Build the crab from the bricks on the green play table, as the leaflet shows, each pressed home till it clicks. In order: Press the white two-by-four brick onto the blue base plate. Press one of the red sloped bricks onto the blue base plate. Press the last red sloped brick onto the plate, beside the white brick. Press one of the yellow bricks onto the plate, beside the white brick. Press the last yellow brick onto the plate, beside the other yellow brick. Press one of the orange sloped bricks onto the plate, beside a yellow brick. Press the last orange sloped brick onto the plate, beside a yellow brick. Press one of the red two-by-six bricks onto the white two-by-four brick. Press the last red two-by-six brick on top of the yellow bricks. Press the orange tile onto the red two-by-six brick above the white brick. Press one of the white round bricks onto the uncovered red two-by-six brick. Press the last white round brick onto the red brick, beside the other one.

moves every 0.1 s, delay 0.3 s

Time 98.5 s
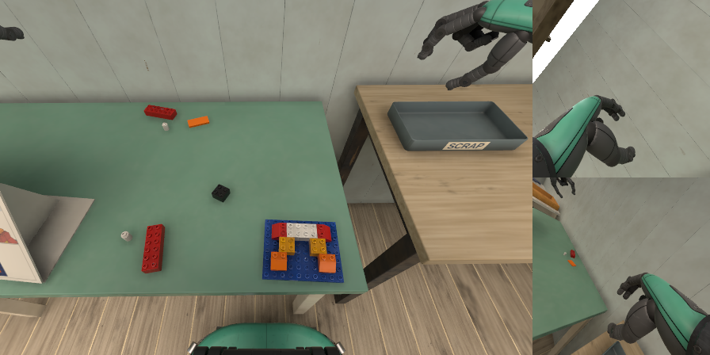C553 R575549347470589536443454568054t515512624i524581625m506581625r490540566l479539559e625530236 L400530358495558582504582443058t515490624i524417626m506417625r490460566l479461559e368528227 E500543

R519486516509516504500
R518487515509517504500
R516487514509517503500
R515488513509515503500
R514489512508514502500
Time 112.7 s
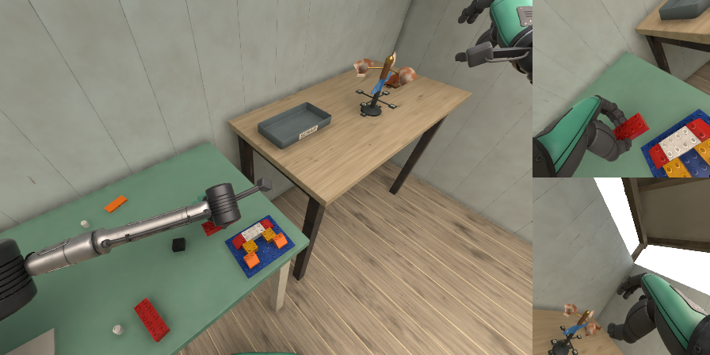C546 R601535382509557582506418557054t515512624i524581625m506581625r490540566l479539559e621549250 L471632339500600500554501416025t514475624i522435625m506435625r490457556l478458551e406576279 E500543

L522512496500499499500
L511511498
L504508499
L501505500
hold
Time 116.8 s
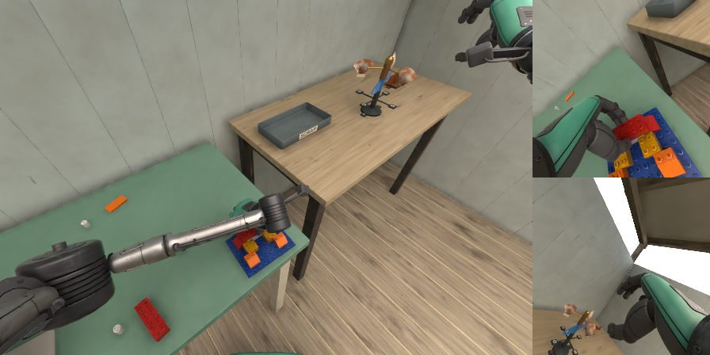C546 R601535382509557582506418557054t515512624i524581625m506581625r490540566l479539559e621549251 L490642340501600500562499422025t514475624i525436625m509435625r490457556l478458551e428584283 E500543

L501517499
L500519498e502501499
L499519498
hold
L499517498498500500500
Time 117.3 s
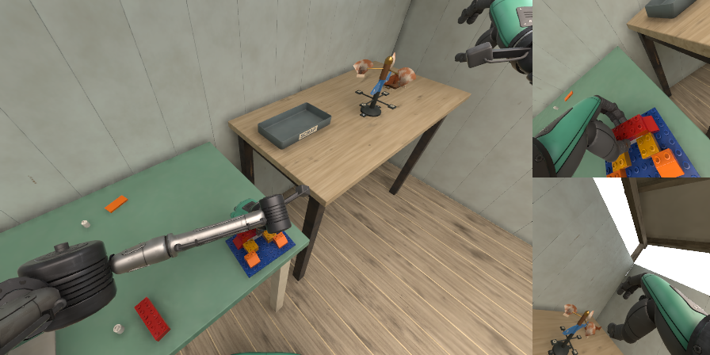C546 R601535382509557582506418557054t515512624i524581625m506581625r490540566l479539559e621549251 L490643341502600501562500422025t512475624i522436625m506435624r490457556l478458551e429584283 E500543

hold
hold
R496503500t500498500i500503500m500503500 L499508499499500500500t506466487i499516494m500516494
R491507496t500492500i500508500m500509500 L500503499500500500500t502488498i500506499m500506499
R482513489t500487500i500513500m500514500 L500501500t500501500i500499500m499500500
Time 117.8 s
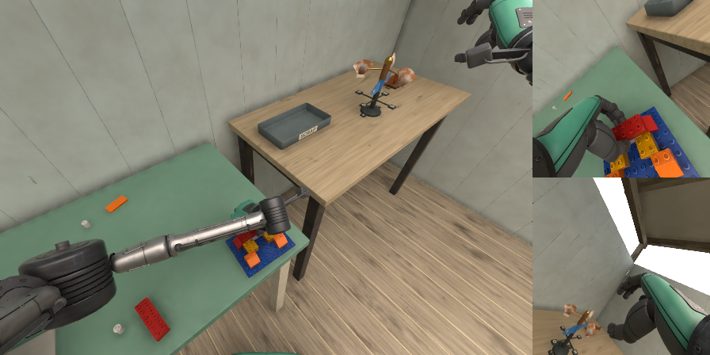C546 R601535382509557582506418557054t515512624i524581625m506581625r490540566l479539559e621549251 L490644341502600501562500422025t512475624i522436624m506435623r490457556l478458551e429584284 E500543

R474516482t500483500i500516500m500517500 L500500500t500501500m499499500
R467521475t500483498i500516499m500517500 L500495499t500501500i499498500m500498500
R462524472499499500500t500489498 L499488499t500501500i499498500m500498500
R459526471 L497477500501500501500t501505499i500494500m500494500r500501501l500501501
R459527471498498500500e500505493 L492469502502501502500t502509500i501488501m500488501r500501502l501502504
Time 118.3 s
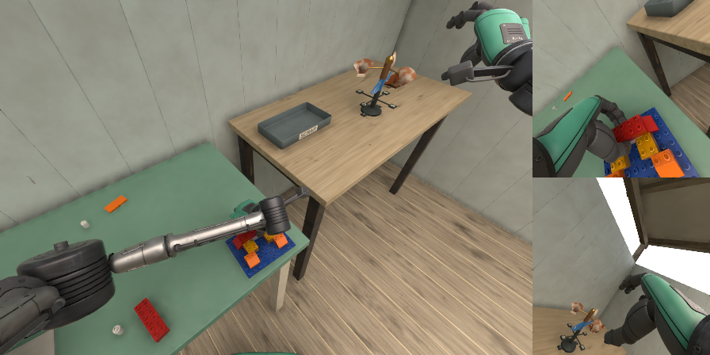C546 R592540376509557582506418557088t515496624i524598625m506598625r490540566l479539559e621550247 L490644340502600501562500422029t511479624i523435625m506434624r490457556l478458551e429584283 E500543

R459527471498498500500e499506495 L480464503506503505500t503509500i501487501m500487501r500502506l500501503
R459527471497498500500 L468463505510506508500t502505500i501491500m500492500r500501504l501502505
R458526471497497500500 L460466505512507510500m500497500r500501507l500500503
R458526471496496500500 L457470506513507510500t501500500l500500503e460481496
R458526472496496500500 L456473506514507510500r500501503l500500502e458479492
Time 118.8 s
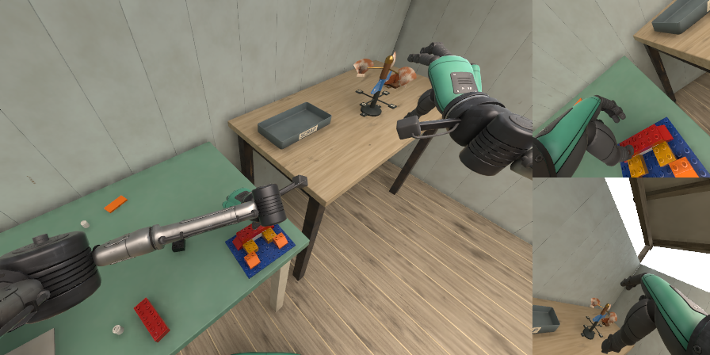C546 R571554361507559580505419559096t515488623i524605624m506606625r490540566l479539559e622553242 L484630341497600507560508420051t514487624i523421626m506420625r490459560l478459554e424581284 E500543

R458526472496496500500 L455474507514507509500r500500501e458478488
R458525472495496500500 L455474507515507509500r500500501
R457526472495495500500 L455474506515507509500l501500501
R457525473495495500500 L455474506515508508500
R457525473494494500500e479527503 L455475506515508508500
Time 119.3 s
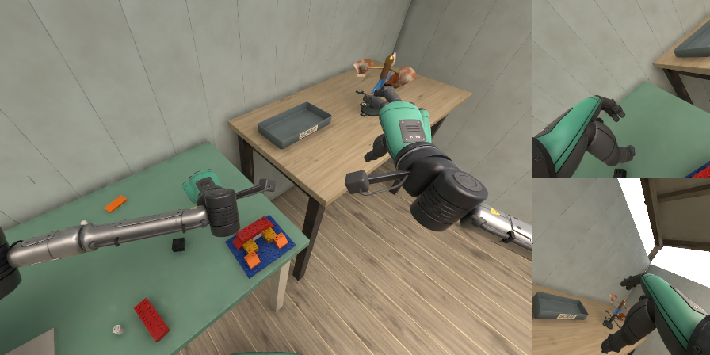C546 R549567346502564577502423564096t515488623i524605624m506606625r490540566l479539559e617564242 L462614346484593533545536419054t515488624i523419625m506419625r490460565l478460558e403571281 E500543

R456525474493494499500e480526504 L454475507516507507500l500501501
R457525474493494499500e477525504 L455474507516507507500
R457524474493493499500e476525502 L455476507516507506500
R457524474493493499500e475523502 L458477506515507505500
R456524474492492499500 L464481505513506504500
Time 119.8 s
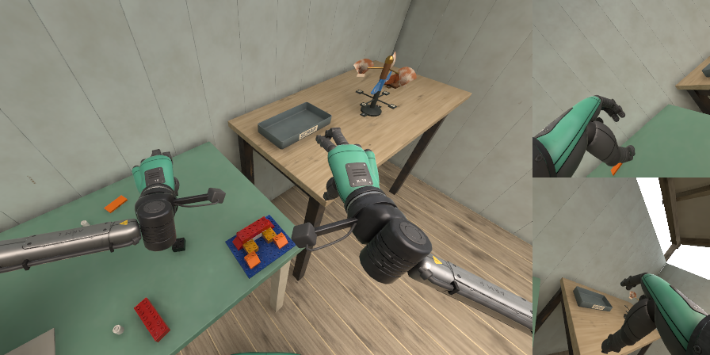C546 R527581333496571570495430571096t515488623i524605624m506606625r490540566l479539559e608579244 L438600351478577559528563428054t515488624i523419625m506419625r490460566l479461559e383559268 E500543

R456523475492492499500 L471484504511505504500
R456524475492492499500 L480489503508504502500
R456524476491491498500 L487493502505502501500
R456523476491491498500e470515506
R455522476491491497500e470513507 L498499501
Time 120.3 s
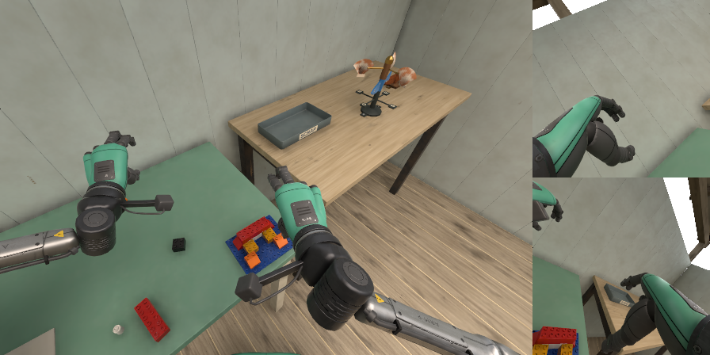C546 R504594320489580559484440579096t515488623i524605624m506606625r490540566l479539559e594591245 L419589355480560578515580442054t515488624i523419625m506419625r490460566l479461560e373547253 E500543

R455523477490490497500e468512506
R455522477490490497500e467510505
R455522477490489496500e467509506
R455522477490489495500e465507506
R455523478489489495500e464505506
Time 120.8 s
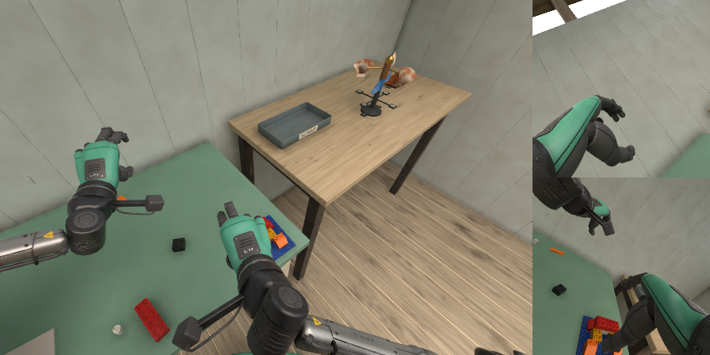C546 R480606308484589542469455584096t515488623i524605624m506606625r490540566l479539559e577599248 L417588355480557580514582444054t515488624i523419625m506419625r490460566l479461560e372545251 E500543

R454522478490489495500e463503507
R454522478490488494500
R454523478489488493500
R455523479489488493500e460495508
R457524480490488493500e463489519
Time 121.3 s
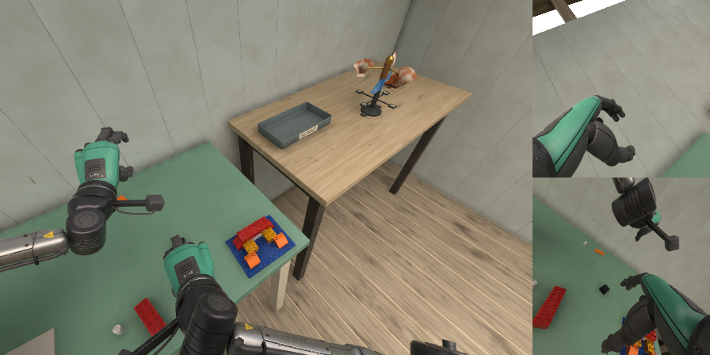C546 R456618296486596523449474582096t515488623i524605624m506606625r490540566l479539559e559602251 L417588355480557580514582444054t515488624i523419625m506419625r490460566l479461560e372545251 E500543

R464524483492489493500e470484527
R471524487494491494500e475482527
R480523492495494496500e482485520
R487521495497497498500e488492510
R494516498498498499500
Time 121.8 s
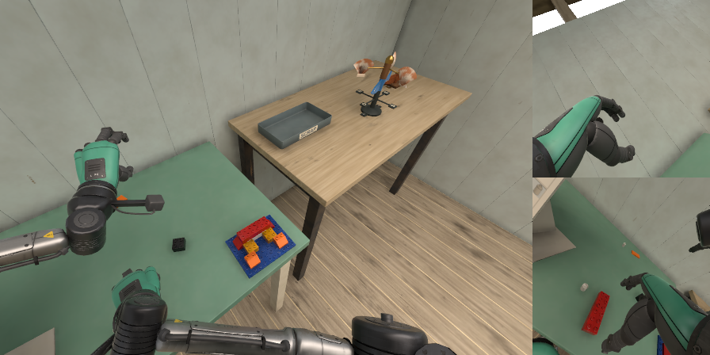C546 R435631285497600504431495572096t515488623i524605624m506606625r490540566l479539559e539598259 L417588355480557580514582444054t515488624i523419625m506419625r490460566l479461560e372546251 E500543

R498510499
hold
hold
R501500501
hold
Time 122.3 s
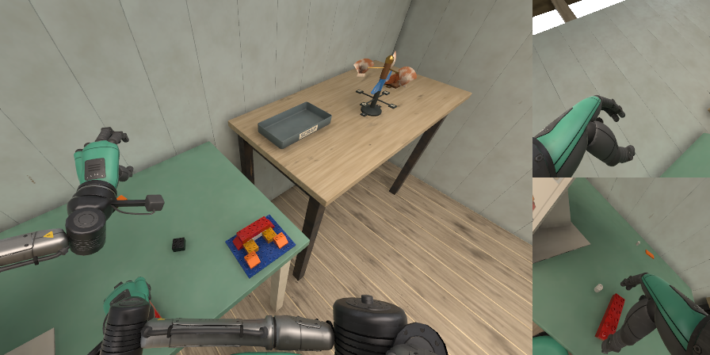C546 R430639283501600499427501569096t515488623i524605624m506606625r490540566l479539559e533594264 L417587355480557580514582444054t515488624i523419625m506419625r490460566l479461560e372545251 E500543

hold
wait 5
R502504503
R504508505
R505512506
R504513504
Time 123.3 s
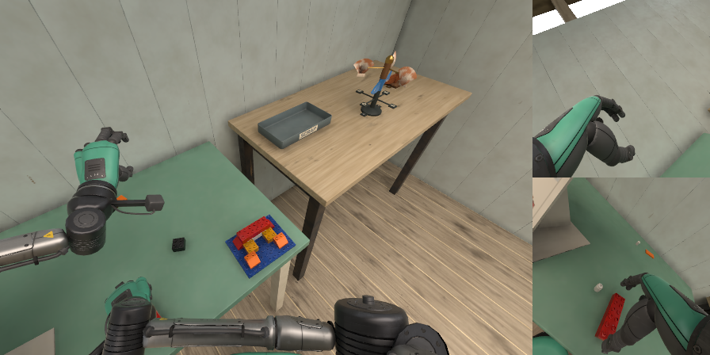C546 R430639283500600500427500569096t515488623i524605624m506606625r490540566l479539559e534594264 L417587355480557580514582444054t515488624i523419625m506419625r490460566l479461560e372545251 E500543

R502513502
R501511500
R500508500
R500505500
R500502500
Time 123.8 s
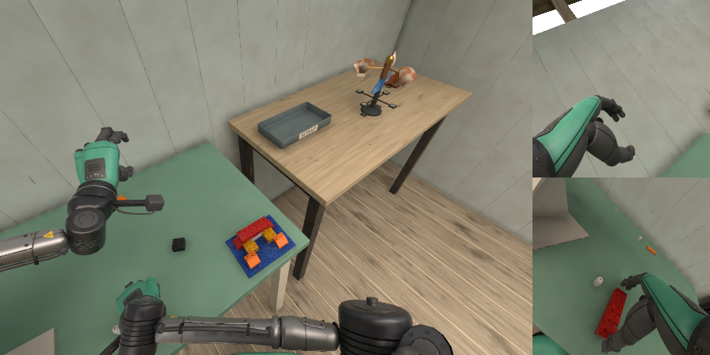C546 R432646285500600500427500569096t515488623i524605624m506606625r490540566l479539559e535595264 L417587355480557580514582444054t515488624i523419625m506419625r490460566l479461560e372545251 E500543

hold
hold
Rt500509502i500494501m500496500
Rt500511502i500492501m500494500
Rt500510501i500493500m500494500
Rt500502500i500499500m500494500
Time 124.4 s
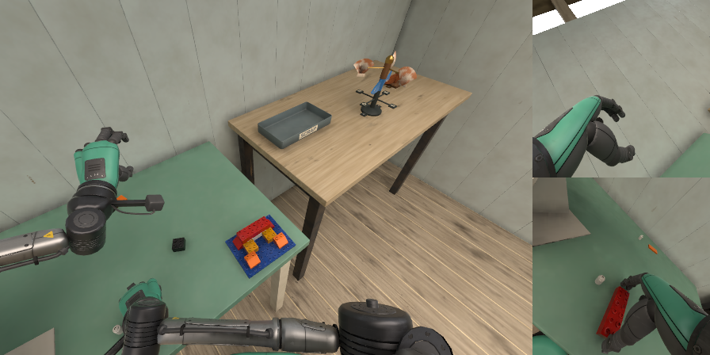C546 R432648285500600500427500569096t515488623i524605624m506606625r490540566l479539559e535595263 L417587355480557580514582444054t515488624i523419625m506419625r490460566l479461560e372545251 E500543

Rt501511502i499494502m500495501
Rt501529502i499483503m500486501r500500498l500500498
Rt502548497i498474502m500478499r500500497
Rt502553494i498472501m500475498r500500497l501500497
Rt503553494r500500497
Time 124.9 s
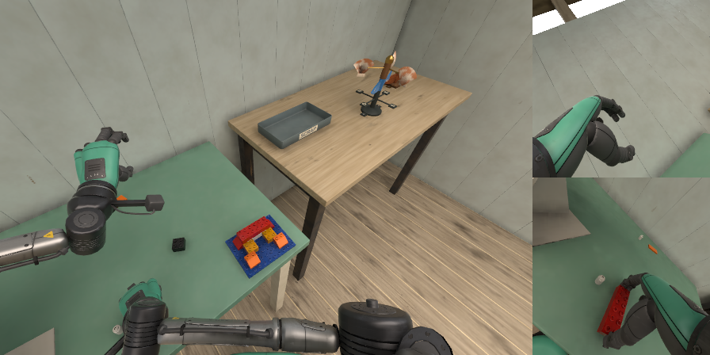C546 R432648285500600500427500569092t515494624i524601625m506601625r490540566l479539559e535595263 L417587355480557580514582444054t515488624i523419625m506419625r490460566l479461560e372545251 E500543

Rr500500497l501501497
Rr500500497
Rr500500497l500500498
Rr500501497l500500498
R500499500
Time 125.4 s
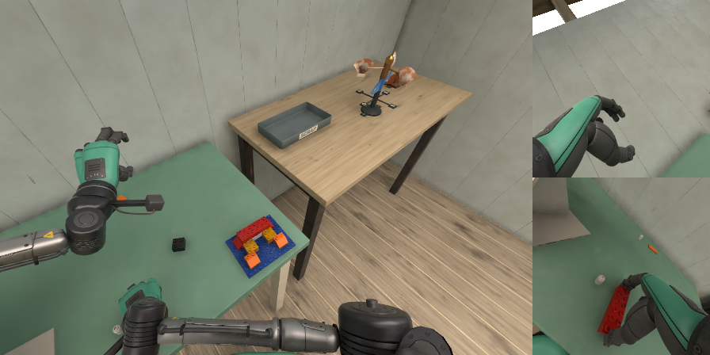C546 R432648285500600499427501569089t515496624i524600625m506600625r490540561l479540555e535595263 L417587355480557580514582444054t515488624i523419625m506419625r490460566l479461560e372545251 E500543

R500494500
R501487501r500501498l500501499
R504476503500498500500
R509468507500495500500e511490521
R518469514500489500500r499501499l500501499e523483534
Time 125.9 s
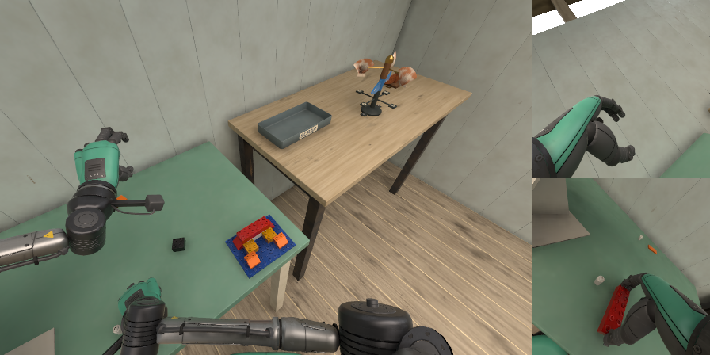C546 R432646285500600499427501569089t515496624i524600625m506600625r490541558l479540553e535595263 L417587355480557580514582444054t515488624i523419625m506419625r490460566l479461560e372545251 E500543

R527476519500483500500e533482534
R532485523499480500500e538484528
R533490524499480500500
R533494524500480499500
R532495523500480499500
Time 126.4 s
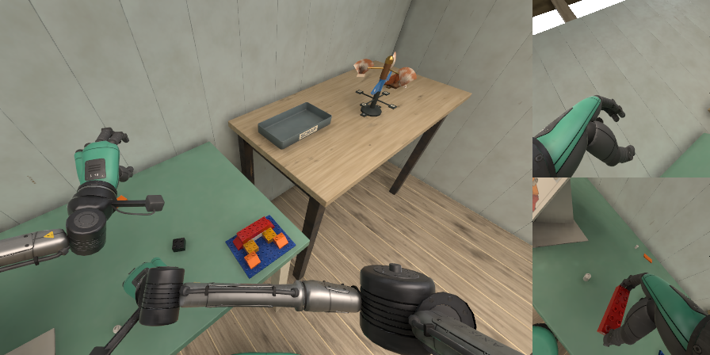C546 R441633291500600500416500554089t515496624i524600625m506600625r490542556l478542551e544590274 L417588355480557580514582444054t515488624i523419625m506419625r490460566l479461560e372546251 E500543

R532497523499480500500e530486511
R532497524499480500500e527486508
R532497524499480500500
R532495524500480500500
R532496523500480500500
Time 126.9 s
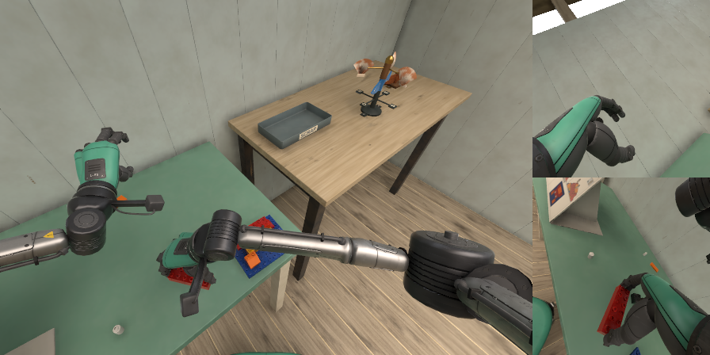C546 R457630303500600500402500521089t515496624i524600625m506600625r490542556l478542551e562582283 L417588355480557580514582444054t515488624i523419625m506419625r490460566l479461560e372545251 E500543

R532497523499480500500
R532497522499480500500
R531496522499480500500
R531497522500480500500
R530499522500481500500
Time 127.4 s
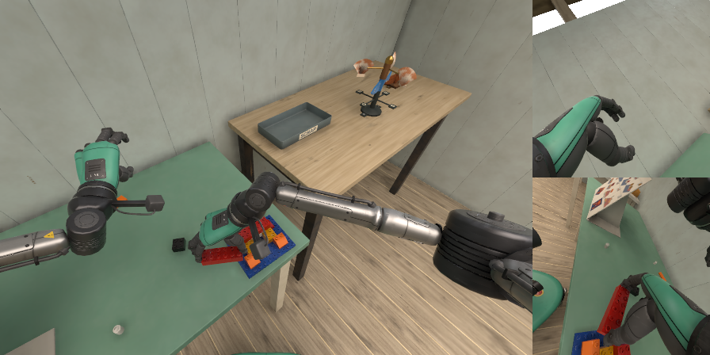C546 R474628315500600500401500486089t515496624i524600625m506600625r490542556l478542551e573574286 L417588355480557580514582444054t515488624i523419625m506419625r490460566l479461560e372546251 E500543

R527502520500483500500
R523504517500485499500
R519507513500488499500
R515509510500491500500
R509510506500494500500
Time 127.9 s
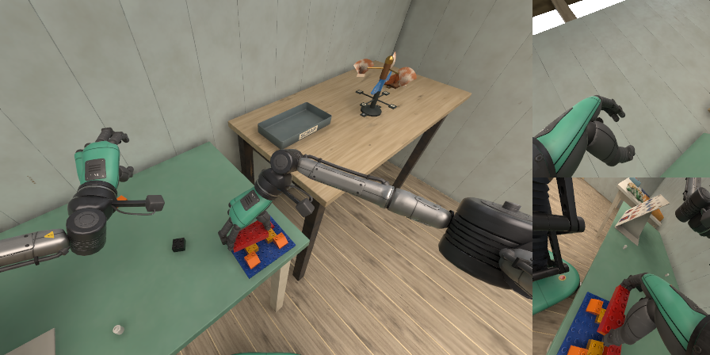C546 R489628325499600500411499454089t515496624i524600625m506600625r490542556l478542551e575571288 L417588355480557580514582444054t515488624i523419625m506419625r490460566l479461560e372546251 E500543

R504509502
R501505500
R500502500
hold
hold
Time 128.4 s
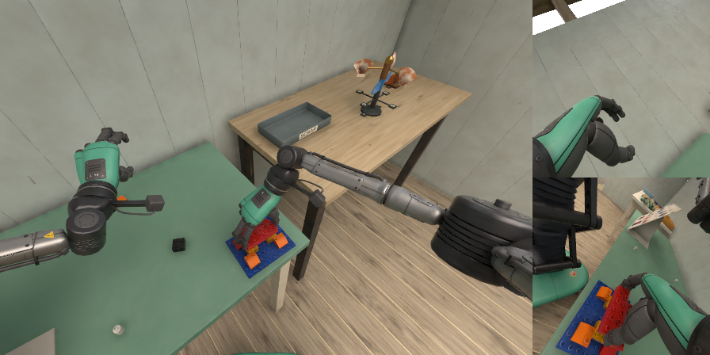C546 R495633329499600500417499444089t515496624i524600625m506600625r490542556l478542551e572571289 L417588355480557580514582444054t515488624i523419625m506419625r490460566l479461560e372546251 E500543

hold
R500502502501500499500
R501505505
R501507505501500500500t502552494i499472502m499475499r500501500
R500508503501500500500
R500510501
R500510500
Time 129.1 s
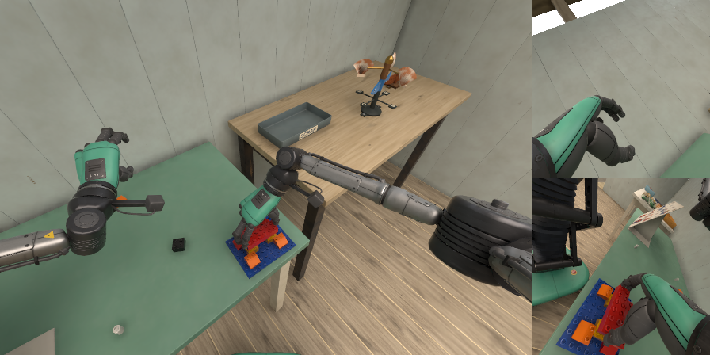C546 R495634330500600501417501444089t515496624i524600625m506600625r490542556l478542551e571571289 L417588355480557580514582444054t515488624i523419625m506419625r490460566l479461560e372546251 E500543

R499509501
R498507502
R499505501
R500504501
R500503500
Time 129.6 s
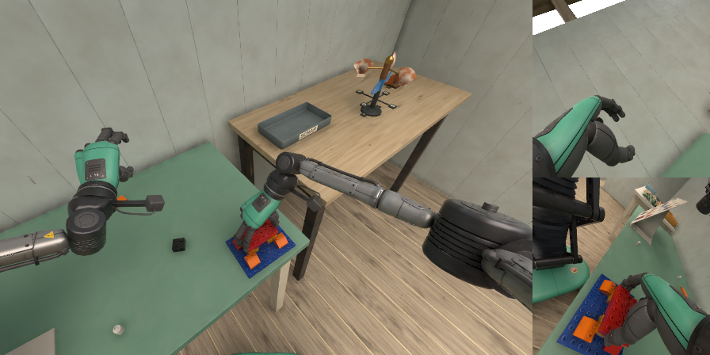C546 R495639331500600502417501444089t514496624i524600625m506600625r490543556l478542551e569572289 L417588355480557580514582444054t515488624i523419625m506419625r490460566l479461560e372546251 E500543

hold
hold
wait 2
R500503500
R500505500t504552494m499474498
R500507500
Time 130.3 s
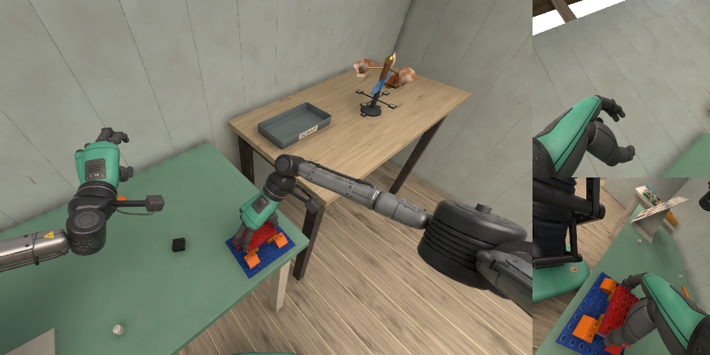C546 R494641331500600502417501444089t514496624i524600625m506600625r490543556l478542551e568573289 L417588355480557580514582444054t515488624i523419625m506419625r490460566l479461560e372546251 E500543

R500508500
R501510500
R501512499
R501514499
R501513500
